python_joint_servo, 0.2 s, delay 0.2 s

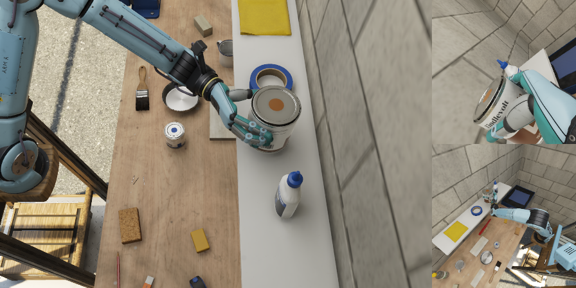R joints -60 31 -54 114 80 -50 54, 835 -51 555, 99 -15 -1, -15 -99 2, 96, tips 13 -12 123, 20 108 123, 3 103 125, -13 104 122, -28 105 101. Torso joints 819. Camera 710 -530 1263, 1 49 -87, 100 -1 1
arm.servo_j([-1.049, 0.539, -0.938, 1.995, 1.388, -0.881, 0.948])
arm.gripper.move(0.096)
arm.move_thumb(0.013, -0.012, 0.123)
arm.move_index(0.020, 0.108, 0.123)
arm.move_middle(0.003, 0.103, 0.125)
arm.move_ring(-0.013, 0.104, 0.122)
arm.move_little(-0.028, 0.105, 0.101)
torso.move(0.819)

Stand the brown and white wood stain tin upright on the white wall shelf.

arm.servo_j([-0.991, 0.603, -0.923, 1.919, 1.402, -0.834, 0.950])
arm.gripper.move(0.087)
arm.move_thumb(0.019, 0.025, 0.127)
arm.move_index(0.019, 0.097, 0.126)
arm.move_middle(0.005, 0.087, 0.126)
arm.move_ring(-0.013, 0.101, 0.123)
